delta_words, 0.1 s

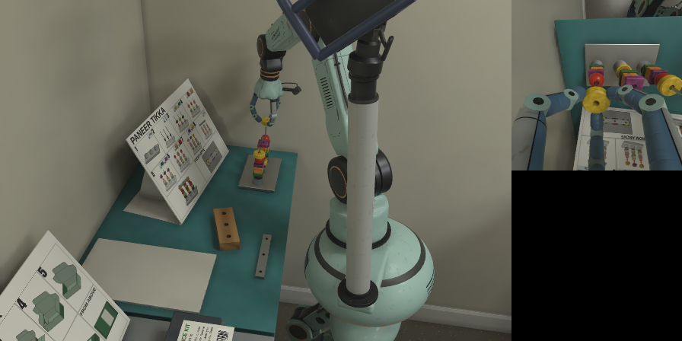R 70 795 1423, 0 100 0, -64 0 -77, 31, tips 0 -24 146, 20 11 146, -21 12 146. Base. Camera 978, 2 58 82, 100 -4 0

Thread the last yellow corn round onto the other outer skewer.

R left 1 down 6 near 1 close 15t500506498i494496498m507495497 B500500500
